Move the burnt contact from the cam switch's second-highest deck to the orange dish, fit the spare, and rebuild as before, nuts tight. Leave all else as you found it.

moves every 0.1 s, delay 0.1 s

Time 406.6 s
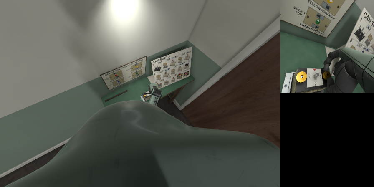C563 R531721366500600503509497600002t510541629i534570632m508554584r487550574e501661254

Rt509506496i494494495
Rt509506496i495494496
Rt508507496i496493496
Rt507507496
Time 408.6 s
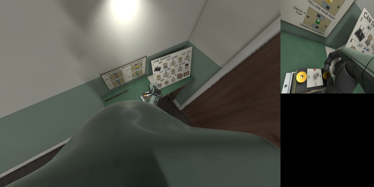C563 R531721366501600503509497600002t511541629i533571632m508554584r487550575e501661254

Rt510506497i495494496
Rt509507496i496494496
Ri497493496
Rt504499499i497500499
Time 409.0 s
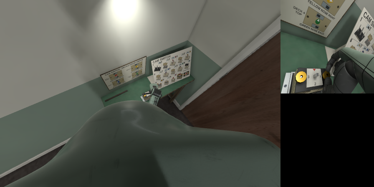C563 R531721366500600503509497600006t518538629i527573632m508554584r487550575e501661254

Rt502498499i498502499
Rt502497499i500505499
Rt499498500i502503500
Rt494500500i506501500
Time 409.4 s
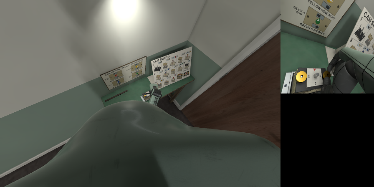C563 R531721366500600503509497600010t521536627i524576631m508554584r487550575e501661253

Rt488502500i510497500
Rt487504500i511495500
Rt492504500i508494500
Rt499506500i501493499
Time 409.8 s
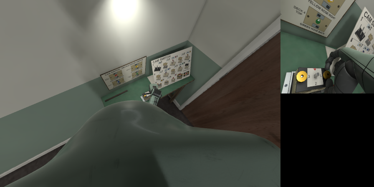C563 R531721366500600503509497600009t510537628i534575631m508554584r487550575e501661253

Rt505508499i496491498
Rt507510498i494491497
Rt506506499
Rt507505498i496494497
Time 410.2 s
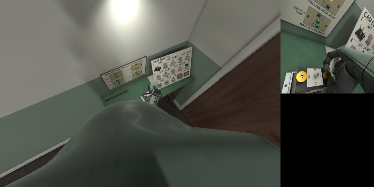C563 R531721366500600503509497600000t509542628i535569631m508554584r487550575e501661253

Rt508504497i495494496
Rt509504497i495495496
Rt509505497i494495496
Rt509506497i494494496
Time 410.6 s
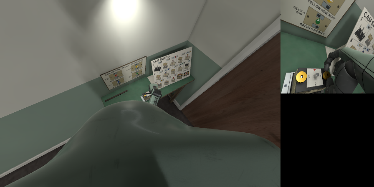C563 R531721366500600503509497600003t512540628i533571632m508554584r487550575e501661253

Rt509506497i495494496
Rt508507496i496493496
Rt507507496
Rt503499499i499501499
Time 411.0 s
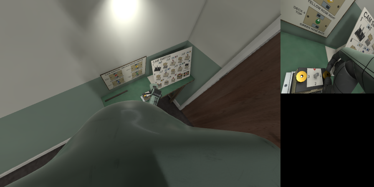C563 R531721366500600503509497600007t518538628i525574632m508554584r487550575e501661254

Rt502497499i500504499
Rt500497500i501504500
Rt496498500i504502500
Rt490501500i509498500
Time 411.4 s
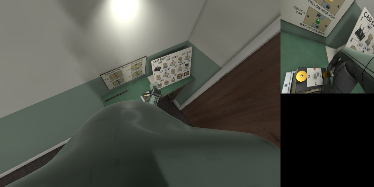C563 R531721366500600503509497600011t521535627i524577631m508554584r487550575e501661253

Rt488503500i512495500
Rt489504500i510494500
Rt496506500i504494499
Rt502508499i497492498
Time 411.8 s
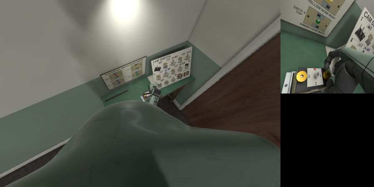C563 R531721366500600503509497600007t508537628i537574631m508554584r487550575e501661253

Rt507510498i494491497
Rt508506499
Ri496494497
Ri495494497
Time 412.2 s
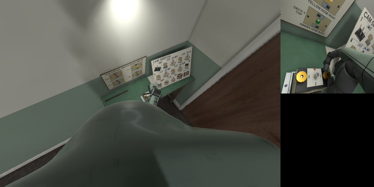C563 R531721366501600503509497600000t509543628i535569631m508554584r487550575e501661253

Rt508504497i494494496
Rt509505497i494495496
Rt510505496i495494496
Rt510506496i496494496
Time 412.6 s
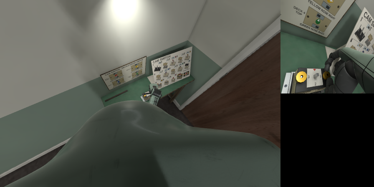C563 R531721366501600503509497600004t512539629i531572632m508554584r487550575e501661254

Rt509507496i496493496
hold
Rt503499499i497500499
Rt502498499i499503499
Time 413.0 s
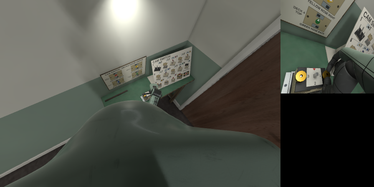C563 R531721366500600503509497600007t520538628i525574632m508554584r487550575e501661254

Rt501497500i500504500
Rt499498500i503503500
Rt493500500i508500500
Rt488502500i511496500
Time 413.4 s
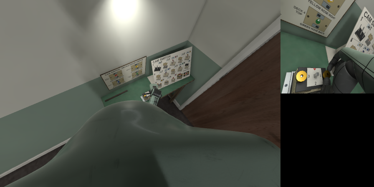C563 R531721366500600503509497600012t521535628i524578631m508554584r487550575e501661253

Rt488504500i511494500
Rt493505500i506494500
Rt500507499i500493499
Rt505509498i495491497
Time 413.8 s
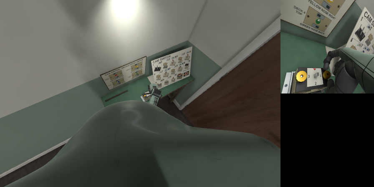C563 R531721366500600503509497600006t507538628i538572631m508554584r487550575e501661253

Rt507509498i494491497
Rt507505499i495494497
Ri495494497
Rt508504497i495494496
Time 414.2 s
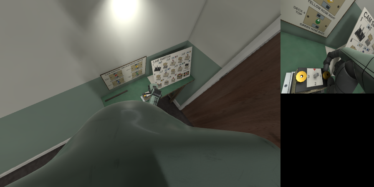C563 R531721366501600503509497600000t509542628i535569632m508554584r487550575e501661254

Rt509505497i495494496
Rt510505497i495494496
Rt510506497i495494496
Rt510506496i495494496
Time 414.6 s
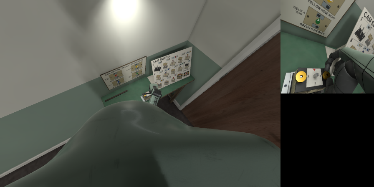C563 R531721366501600503509497600005t513539628i531572632m508554584r487550575e501661254

Rt509507496i496493496
hold
Rt502499499i499501499
Rt501497499i500504500
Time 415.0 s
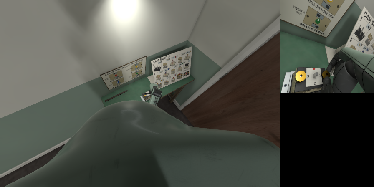C563 R531721366500600503509497600007t521537629i524574632m508554584r487550575e501661254

Rt499497499i501504500
Rt495499500i505502500
Rt490501500i510498499
Rt487504501i512495500
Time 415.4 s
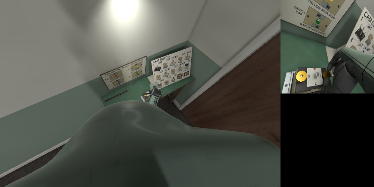C563 R531721366500600503509497600012t519535628i525578631m508554584r487550575e501661253

Rt491505500i509494500
Rt497506499i502493499
Rt504508499i497492498
Rt506509498i494491497
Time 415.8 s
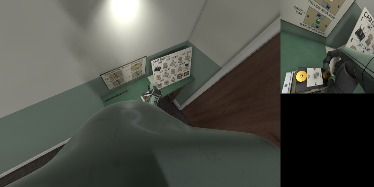C563 R531721366500600503509497600004t507540628i537572631m508554584r487550575e501661253

Rt507506499
hold
Rt508505498i495494497
Rt509505497
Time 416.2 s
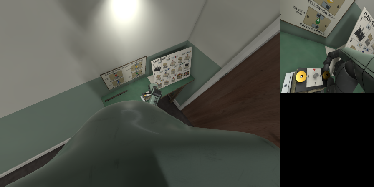C563 R531721366501600503509497600001t509542628i535570631m508554584r487550575e501661254

Rt510505496i494495496
Rt511505496i495494496
Rt511506496i495494496
Ri496493496
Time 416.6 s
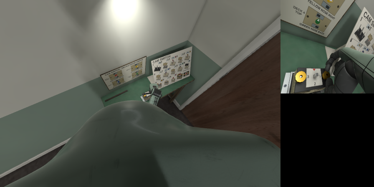C563 R531721366501600503509497600006t514538629i529573632m508554584r487550575e501661254

Rt507508496
Rt502499499i498500500
Rt501498499i500504500
Rt500497499i500505500
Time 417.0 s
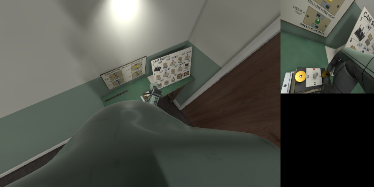C563 R531721366500600503509497600008t521537629i524574631m508554584r487550575e501661254

Rt497498500i504503500
Rt492500500i508499500
Rt488503500i512496500
Rt488504500i510494500
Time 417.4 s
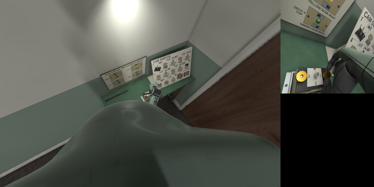C563 R531721366500600503509497600012t517535628i528578632m508554584r487550575e501661253

Rt494505500i505494499
Rt501507499i498492498
Rt506510498i494491497
Rt508507498i495492497
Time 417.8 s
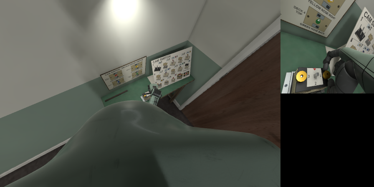C563 R531721366500600503509497600003t507540628i537571631m508554584r487550575e501661253

hold
Rt508505498i496494497
Ri495494496
Rt509505497i494494496
